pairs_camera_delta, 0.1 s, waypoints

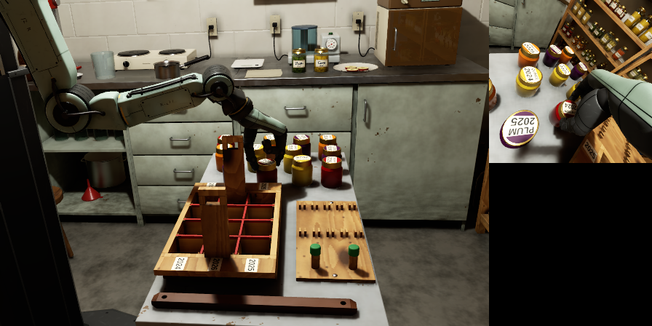R 57 -2 1198, 5 92 38, 93 -18 32, 25, tips 20 26 149, 21 88 150, 8 52 83, -13 48 74. Base. Camera 531, -5 -92 -38

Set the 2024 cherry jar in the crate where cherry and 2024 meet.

position x=+0 y=-2 z=-1 rotation rx=+0.1 ry=-0.4 rz=-0.2 grip=-14 thumb thumb_x=+2 thumb_y=+22 thumb_z=-5 index index_x=+2 index_y=-22 index_z=-6 middle middle_x=+1 middle_y=+0 middle_z=-6 ring ring_x=+0 ring_y=+1 ring_z=-5 | base forward=+0 left=+0 turn_left=+0.0
